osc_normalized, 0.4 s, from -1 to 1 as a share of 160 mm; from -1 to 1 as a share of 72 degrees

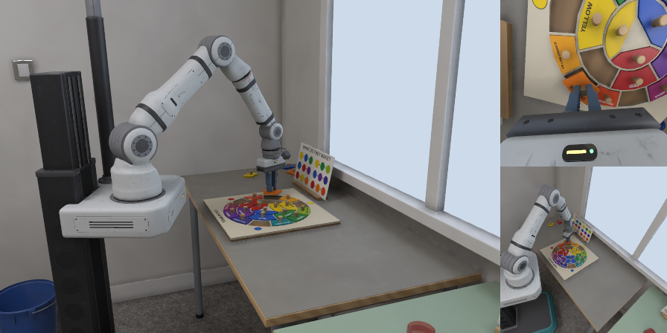R 461 365 55, 0 -1 -100, -70 -71 1, 13. Base. Camera 482 -1238 575, -6 96 -26, 100 6 -2

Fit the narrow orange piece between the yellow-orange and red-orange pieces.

[0.012, -0.014, -0.068, 0.001, 0.003, 0.003, 1.00, 0.000, 0.000, 0.000]
